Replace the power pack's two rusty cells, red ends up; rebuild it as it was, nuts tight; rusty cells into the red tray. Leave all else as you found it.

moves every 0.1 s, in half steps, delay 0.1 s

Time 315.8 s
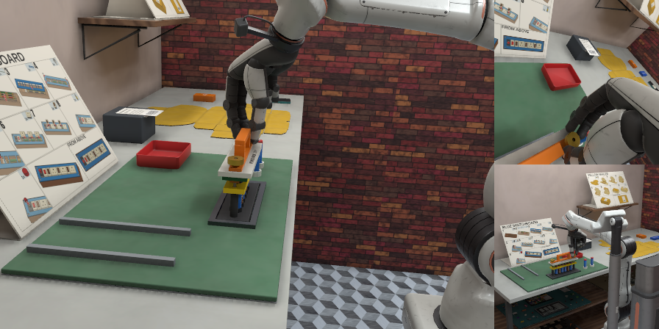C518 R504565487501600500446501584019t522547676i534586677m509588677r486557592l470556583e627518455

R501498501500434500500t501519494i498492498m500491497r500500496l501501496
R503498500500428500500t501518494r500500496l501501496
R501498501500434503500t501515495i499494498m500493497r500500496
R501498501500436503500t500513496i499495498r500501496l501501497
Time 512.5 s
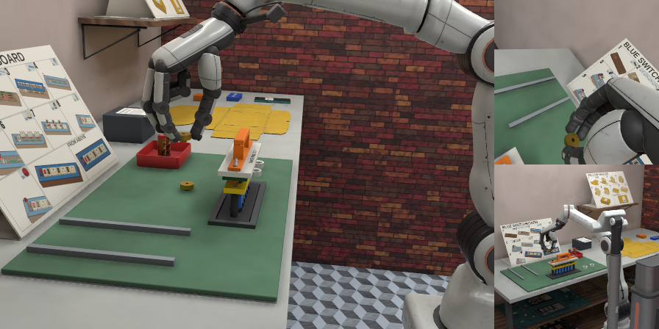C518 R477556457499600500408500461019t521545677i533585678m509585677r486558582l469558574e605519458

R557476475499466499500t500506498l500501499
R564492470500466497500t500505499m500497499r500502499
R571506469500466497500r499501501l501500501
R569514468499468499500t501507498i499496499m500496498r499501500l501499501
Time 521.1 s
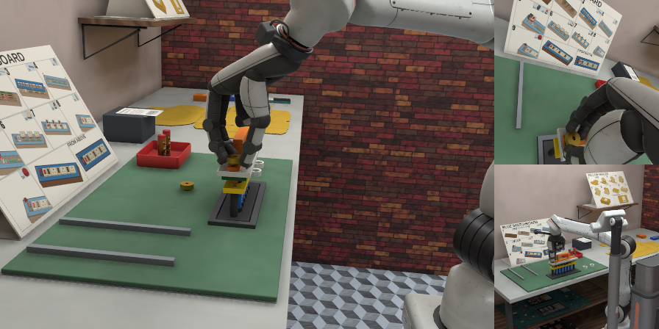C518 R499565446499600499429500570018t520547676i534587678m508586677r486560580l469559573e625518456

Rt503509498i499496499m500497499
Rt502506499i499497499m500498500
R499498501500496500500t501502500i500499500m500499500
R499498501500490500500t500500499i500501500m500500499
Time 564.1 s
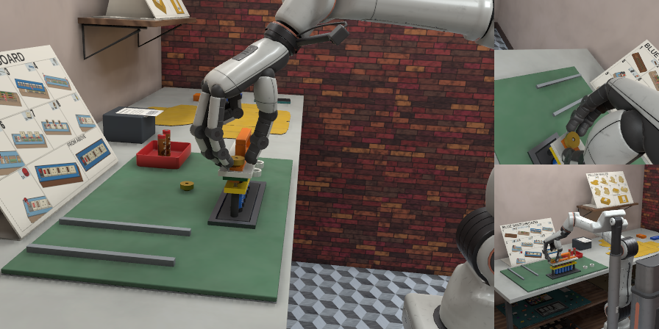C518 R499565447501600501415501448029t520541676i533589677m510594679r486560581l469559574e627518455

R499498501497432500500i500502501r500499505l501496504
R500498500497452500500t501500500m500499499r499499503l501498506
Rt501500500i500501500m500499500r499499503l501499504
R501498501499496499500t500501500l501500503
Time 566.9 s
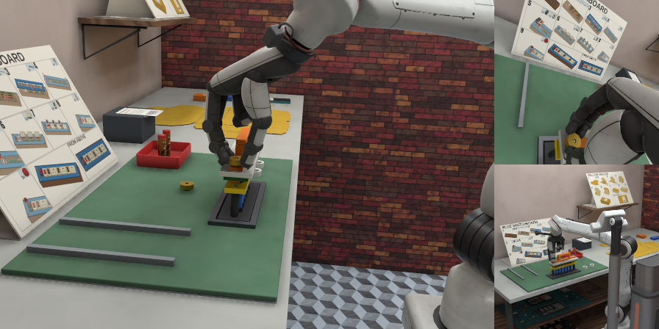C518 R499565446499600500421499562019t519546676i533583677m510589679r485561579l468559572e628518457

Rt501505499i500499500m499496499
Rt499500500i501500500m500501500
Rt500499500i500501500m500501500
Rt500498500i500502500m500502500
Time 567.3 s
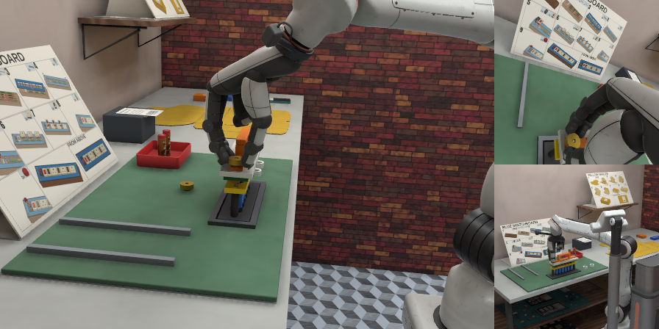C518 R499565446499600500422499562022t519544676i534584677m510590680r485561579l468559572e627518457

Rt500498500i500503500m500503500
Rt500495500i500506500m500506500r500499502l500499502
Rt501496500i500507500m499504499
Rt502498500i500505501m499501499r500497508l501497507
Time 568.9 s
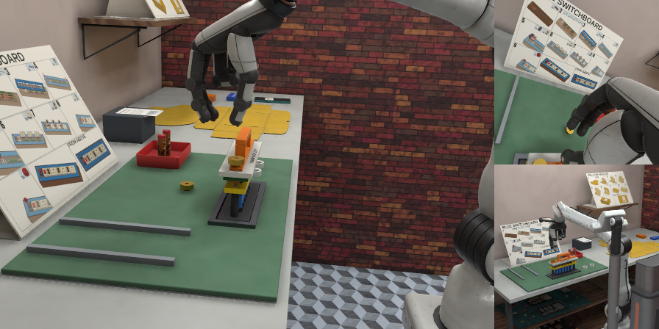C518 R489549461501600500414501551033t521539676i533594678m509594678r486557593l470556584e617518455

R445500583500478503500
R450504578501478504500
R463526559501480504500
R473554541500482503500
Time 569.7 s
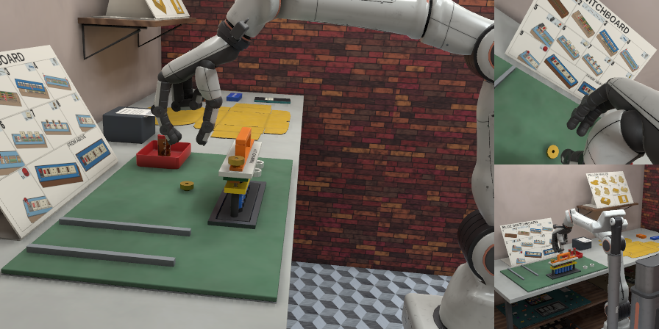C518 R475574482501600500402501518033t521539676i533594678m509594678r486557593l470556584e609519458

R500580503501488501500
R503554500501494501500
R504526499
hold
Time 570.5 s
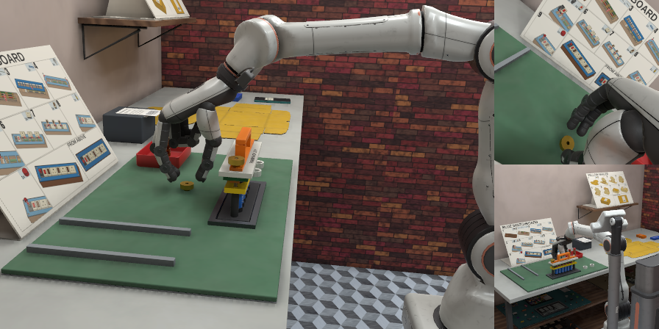C518 R475588482500600500401500513033t521539676i533594678m509594678r486557593l470556584e609519458

R503520500
hold
hold
hold
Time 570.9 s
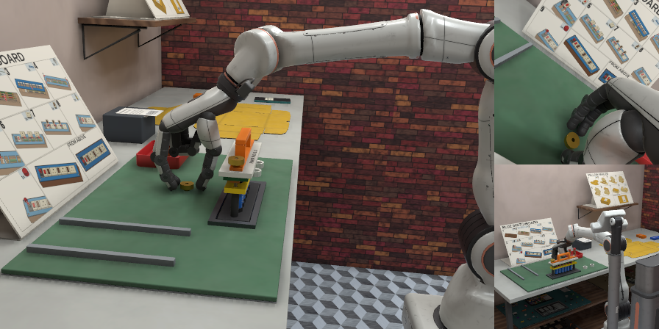C518 R476590482500600500401500513033t521539676i533594678m509594678r486557593l470556584e609519458

R500502500t501504500i500495500m500494500
R500504500500502500500
Rt501505500i500495500m500494499
Rt501506500i500496500m500496500
Rm500498500
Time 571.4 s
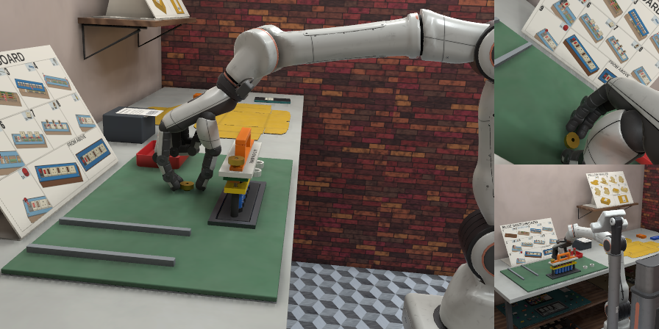C518 R476590482501600500401501513026t521540677i534588678m509587678r486557593l470556584e609519458

R500502500t501504499m500499500
R500490500501498501500t501511497i500496499m500496498r500500498l500500498
R500470500501496501500t501516496i499494498m500494497r500500496l501500496
R503442500501490501500t501513497i499493498m499493497r500500496
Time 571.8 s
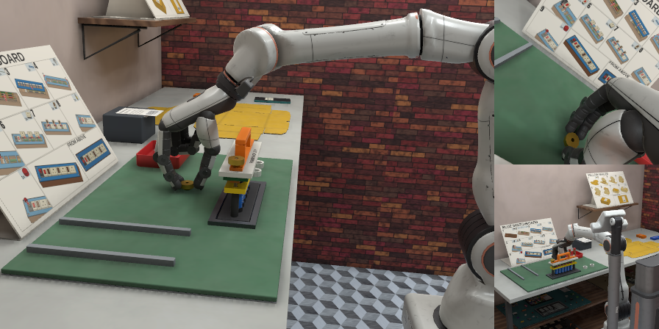C518 R475587482501600500401500512019t521545676i534585678m509586678r486557591l470556582e609519458

R506422500500484500500t501512497i499493498m499492497r500500496l501501496
R508408503499476501500r500500496l501501496
R513406504499470501500t501510497i499495498m500494498r500501496
R520406503499468499500t501509498m500496499r500501496l500501497
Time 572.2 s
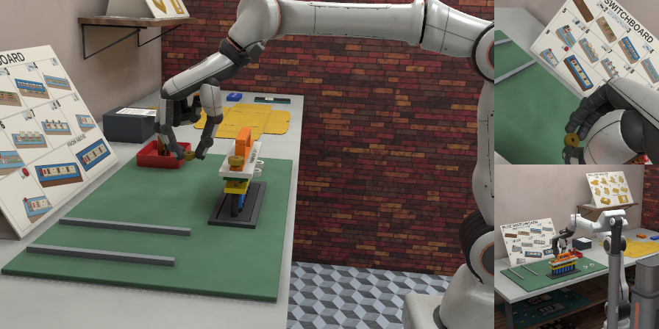C518 R477569482499600500400499495018t521545676i534585678m509585677r486557586l470557578e609519459

R527412504499468499500t501508498i499496499r500501496l500501497
R538426507499470499500r499501496l500501497
R548444509499472499500t501507498i499496499r499501497l500501497
R559468511499474499500t501506499i499497499m500497499r499502498
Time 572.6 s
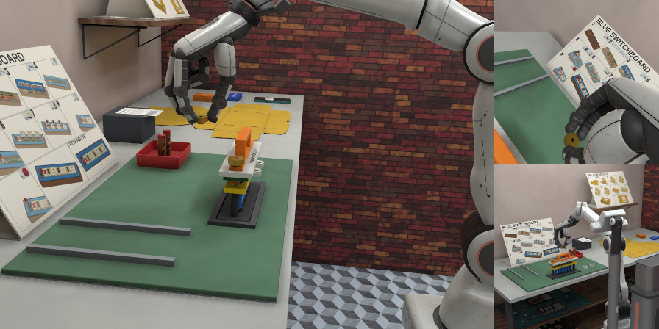C518 R485553483500600500404500472018t521545676i534585678m509585678r486558581l470558574e607519461

R569488513499476499500t501505499l500501499
R581502516500476497500r500502500
R579512514500476497500t501505499i500498500m500498499r500501501l501500501
R558522510500482497500r500500502l501499502
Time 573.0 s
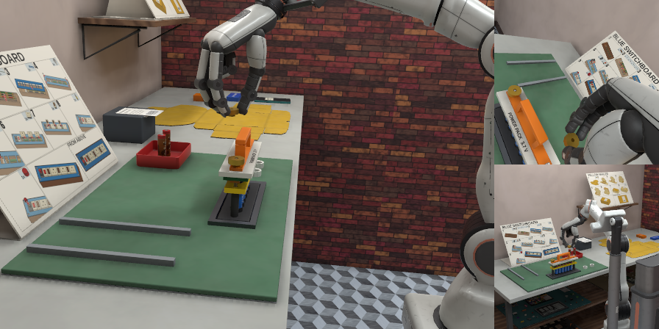C518 R502553486499600501411499454019t521545677i534585678m509585678r486560581l469559573e616518458

R534526506499490496500t501504499r500500502l501499503
R514518503499496496500t500503499i499498499m500498499r500499502
Rt500502499m500499499r500499503l501499503
Rm500499500r500499503l501499503
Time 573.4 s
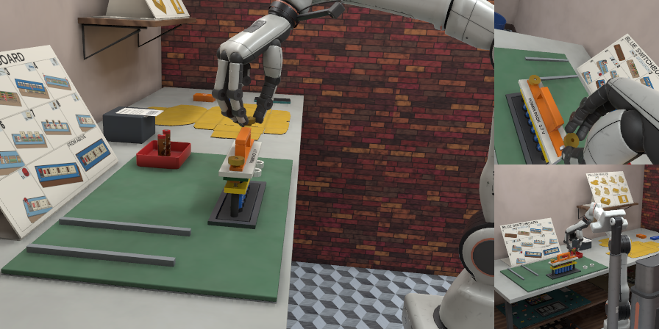C518 R505556487500600500413500451020t521544677i533585678m509585678r486559584l470558576e618518458

Rt501505499m500498499
Rt501509498i500496499m500496499r499500500l501500500
R500500503t501512497i499495498m500495498r500501497l500501497
R499504504r500501496
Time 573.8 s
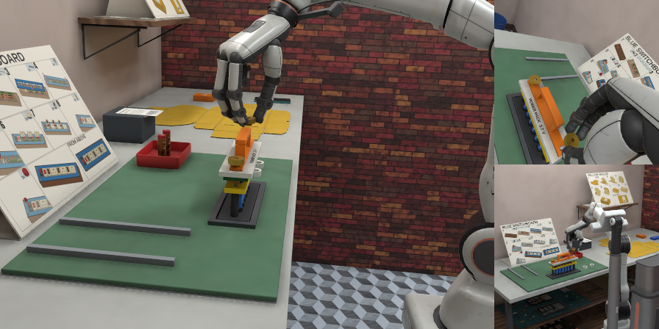C518 R505557487501600500413500451018t521545676i534585678m509585678r486559585l470557577e617518458

R500518503t501509498r500501496l500501497
R501528501i499495499r499501497l500501497
R500526500r499501497
R500520500
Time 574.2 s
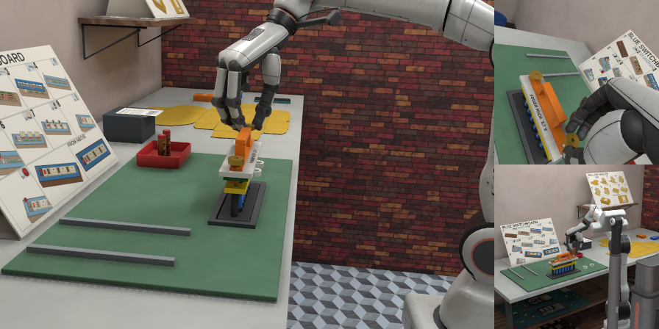C518 R504562487501600500413501451018t521545676i533585678m509585678r485560580l469559573e618518458

R503518500t501508498r500501499
R503520500t501507499i500497499m500497499r500501499
Rt501506499
hold
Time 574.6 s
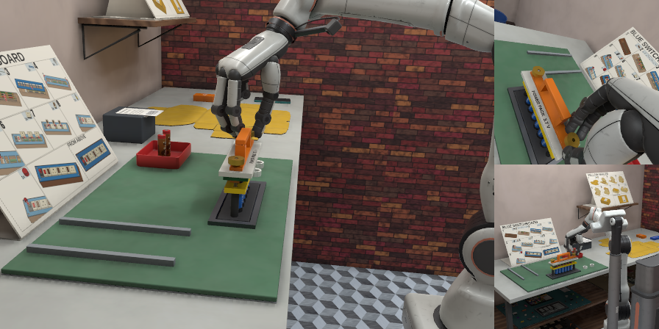C518 R505565487501600500413501451018t521544677i534584678m509584677r486561580l469559573e619518457

Rt501506499i499499500m500499500r500500501
R500500500t500504499r500499502l501499502
Rt500503499i499500500m501500500r500499504l501499503
R503500500r500499505l501498504
R503500500500504500500t500502499r500499505l501499504
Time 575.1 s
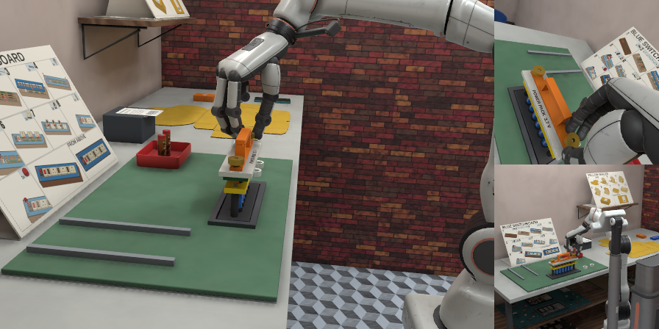C518 R505565487501600500413500451020t521544677i533585678m509585678r486559584l469558576e619518457

R503500500500506500500t500503500m500499500r500499504l501499504
R503500500500512500500t501505499i500498499m499498499r500499502l501500502
R503500500500532500500t501507499i500497499m499497499r500500498l500501499
R503500500500554500500t501505498r500501496l500501497
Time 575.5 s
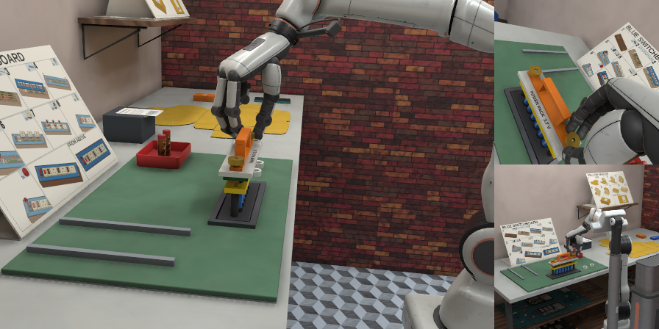C518 R505565487501600500407501463019t521545677i534585678m509585678r486558587l470557579e622518455

R501498499501564501500t501504499
R501498499501562501500
R501498499501560501500t502506499i499497499l501500499
R501498499501562499500m500497499r500501498l501501498
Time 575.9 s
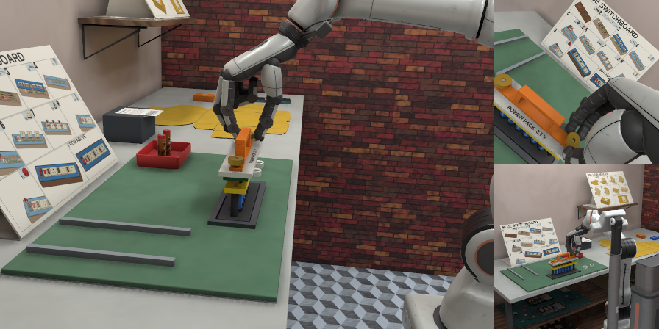C518 R505565487501600499401501510018t520545676i534585678m509585678r486559584l469558576e632518451

R501498499501562499500r499501497
R500498500501562501500t502505499l500501498
R500498500501562501500t502504499
R501500499501564499500
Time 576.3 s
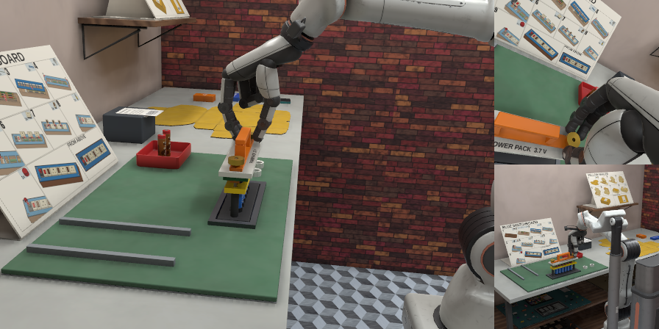C518 R505565487500600499420501559018t521545677i533585678m509585678r485560581l469559574e635519452

R500500500501572499500i500498499m500498499r500500501l501499501
R500498500501578499500t501504499i500497499r500500502
R499498499501554499500l501499502
R499498499501524499500t501506498i499496499m500497499l501500500
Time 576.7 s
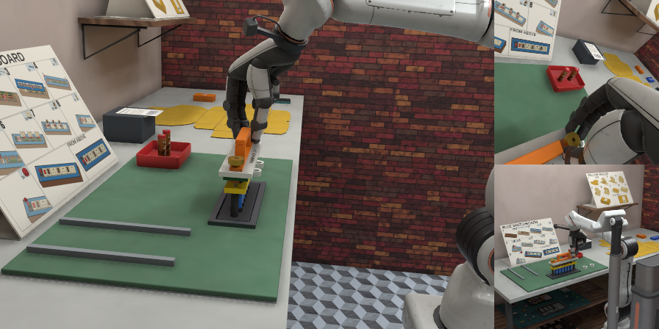C518 R505565487499600499452500588019t520545676i534585677m509585678r485560583l469558575e628518455

R500498500m500496499r500501499
Rt502507499r500501498l500501498
Rt503508498i499496499m500495498r500501497
Rt503509498l500501498
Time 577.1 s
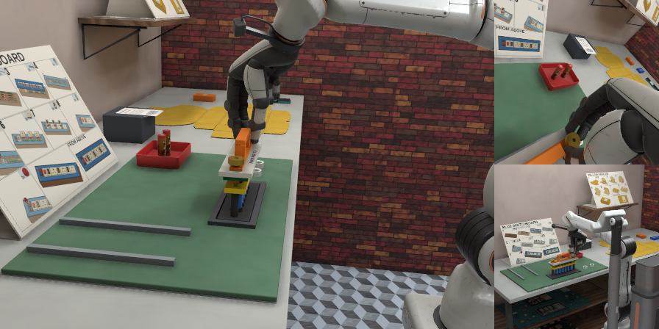C518 R504565487500600500455500589018t520545676i534584678m509585678r486561581l469559574e627518455

R501498501500498500500t502505499i499498499m500497499r500500499l500500499
R501498501500494500500t500501500i500499500m500499500r500500501l500500501
R501500501500478500500t500499500i500501500m500501500
R500500500500448500500t500498500i500502500m500502500
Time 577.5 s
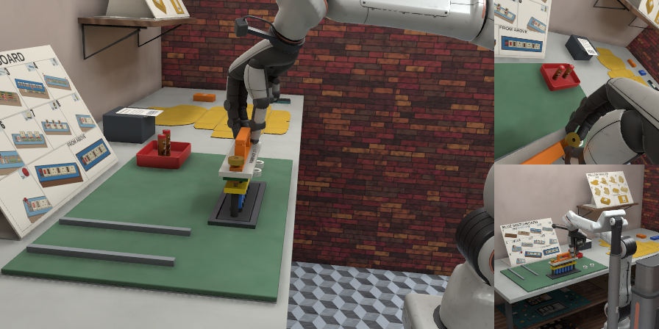C518 R504565487500600500448500585020t521544677i534585678m509585678r486560581l468559574e628518455

R503500500500428500500t500498500i500502500m500503500
R503498500500430500500t499497500i500503500m500503500
R503498500500436503500m500503500
R501498501500438503500t500499500i500502500r500500501l501499501
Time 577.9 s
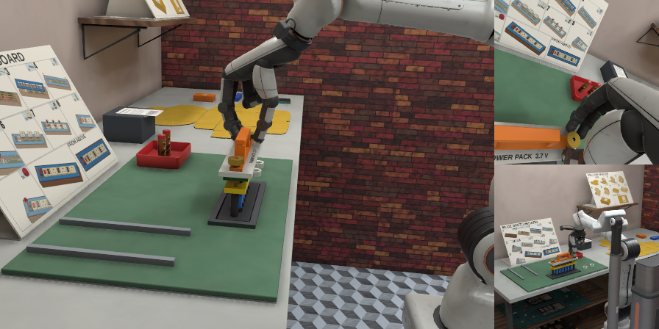C518 R505565487502600500412501547026t520541677i534588678m509589678r486561582l468559574e635519452

R501498501499440501500i500502500m500502500r500498506l501497504
R501498501499440501500i500502500r500499505l501499503
R501500501497440503500t501500500i500502500m500501500r500501505l502497505
R501500501497440503500r500501504l501498504
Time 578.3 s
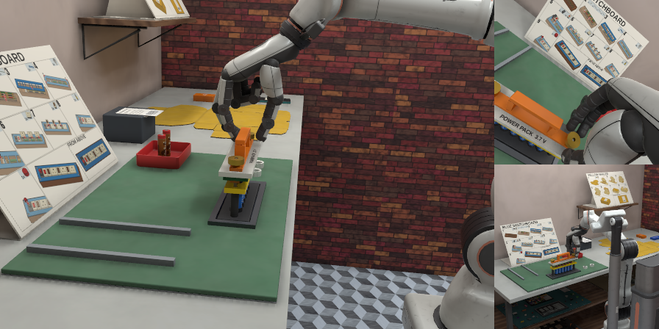C518 R505565487501600501400501503029t520541677i534591678m509591678r486560587l469556578e631518451

R500500503499440501500r500500503l501498504
R501500501499436499500r499499502
R500500500499438499500r500499502l500500502
R500500500497460500500r500499502
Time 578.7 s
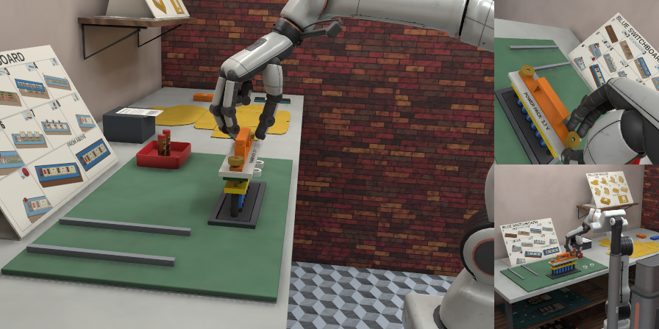C518 R505565488500600501411500454029t521541677i534591678m509591678r486559591l470554583e621518456

Rr500499502l500501502
hold
Rr500499501
Rr500499501
hold
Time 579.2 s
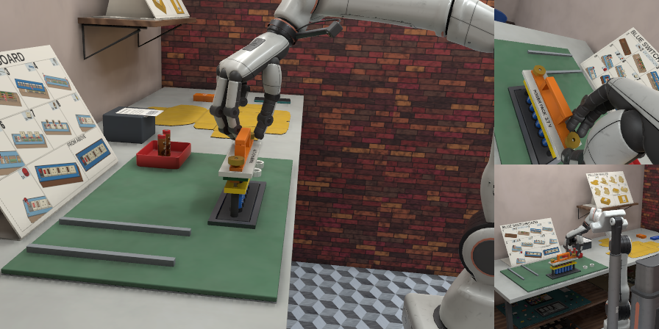C518 R505565487500600500413500451029t521541677i534591678m509591678r486558593l469555584e619518457

hold
hold
R500498500500502500500t500502500i500499500m500498500
R500498500501504499500t500505500i500496500m500495500
R500498500501506499500t500505500
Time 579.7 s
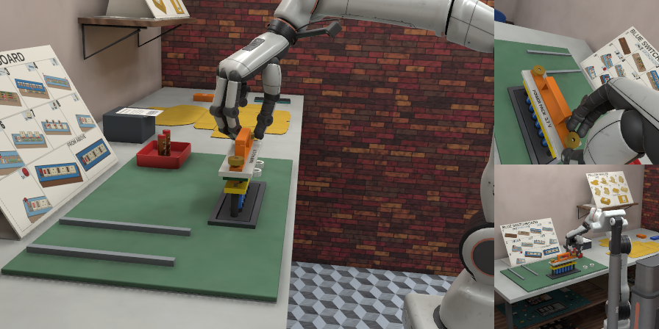C518 R505565487501600500412501453025t521543677i534590678m509589678r486557594l469555584e619518457

R501500499500510500500t500504500i500496500
R503500500499532501500t501506498i499499499m500498498r500500499l501500499
R501498499500554500500t502512496i499496498m500495497r500500496l501501496
R501498499501564501500t502514495i499495498
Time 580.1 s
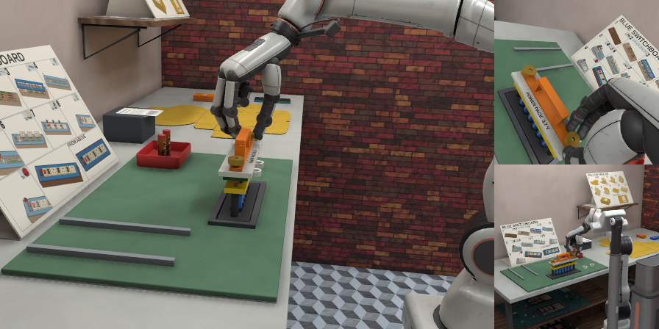C518 R505565488502600500403502475019t521546676i533588677m509586677r486557592l470556583e625518454

R500498500501564501500t502517495i499492498m500494498r500500496l501501496
R501496499501562501500t503522493i498490497m500491497r500500496l501501497
R500498497501560501500t503523493i498489497r500501496l501501497
R499498499501560501500m499490497r500501496l500501497
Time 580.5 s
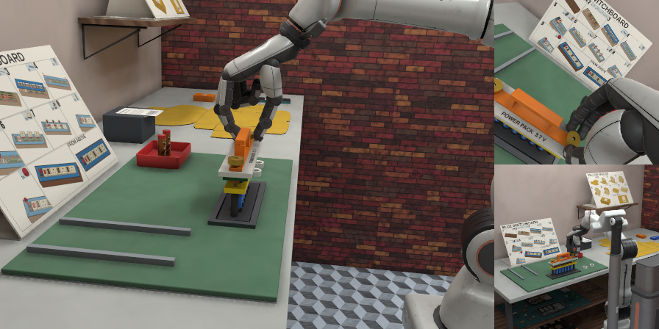C518 R505565487501600499404501528017t520548676i533587677m509585677r486558586l470557578e633519451

R499498499501562501500t504521494m499491497r500501496l500501497
R499498499503560500500t504518494i499491497m499492497r500501496l500501497
R499498499501564499500t503516495i499492497m500494497r500501496l500501497
R497498500501574499500t502513496i499493498m500495498l500501497
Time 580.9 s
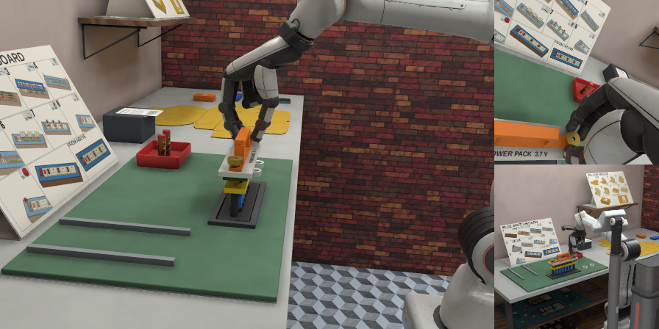C518 R505565487500600499423501564017t521547676i534587677m508584677r486559582l469559574e634519453

R499498501501578499500t502512497i499495499m500496499r499502498
R499498501501552499500t502511497
R499498501501522499500m500496498r499502499
Rt502510497m500497498
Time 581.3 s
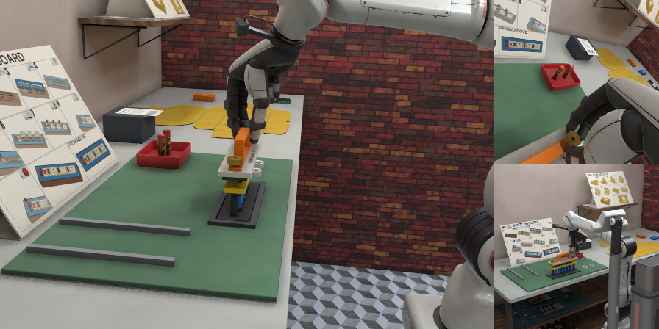C518 R504565487499600500454500589018t520547676i534587678m508584677r486560580l469559572e627518455

Rt502509498i499496499
Rt502507498i499497499m500498499
R500498500500496500500t501503500i500499500m500499500
R500498500500490500500t500500499i501500500m500500501
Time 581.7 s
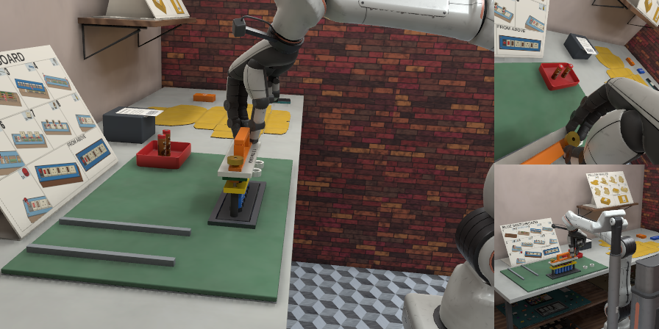C518 R504565487500600500452500588019t521546676i534588678m508585677r485561580l469559572e627518455

R501500501500464500500t500499500i500501500m500501500
R501500501500434500500t500499500i500502500m500502500
R503498500500428500500t500499500i500503500m500503499
R503498500499432501500t500498500m500503500
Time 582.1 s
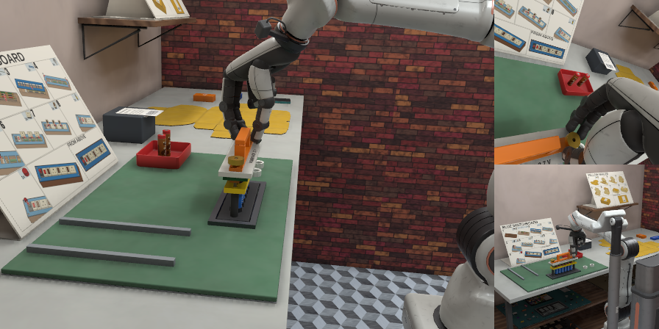C518 R505565487502600500419502558024t521543676i534590678m508588677r485561580l469559572e633518453

R501498501500436503500i500501500
R501498501500438503500
R501498501499440501500m500502500r501499502l500499502
R501500501499440501500i500501500r501499505l500497508
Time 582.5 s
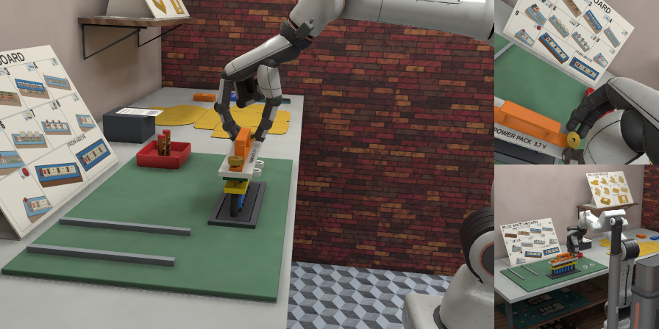C518 R505565487502600501401502515027t521542676i534591678m508590677r486560581l469558573e633518451

R501500501497440503500r501495507l500499506
R501498501497438503500r500498509l500499503
R501498501499436501500t501499500r499500505l502498504
R500500500499436499500m500501500r499501505l502498504
